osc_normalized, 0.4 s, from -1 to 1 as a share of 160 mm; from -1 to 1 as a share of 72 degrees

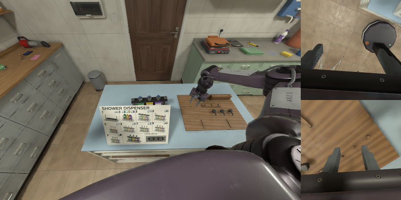R 470 -491 119, 0 0 -100, 80 60 0, 42. L 326 483 458, 0 0 -100, 0 -100 0, 110. Base. Head -17 52. Camera 126 -23 751, 59 -18 -79, -30 -95 0

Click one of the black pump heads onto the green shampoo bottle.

[-0.253, -0.580, -0.187, 0.002, 0.001, 0.270, 0.24, 0.001, -0.003, 0.001, 0.000, 0.000, 0.000, -1.00, 0.000, 0.000, 0.000, 0.000, 0.000]
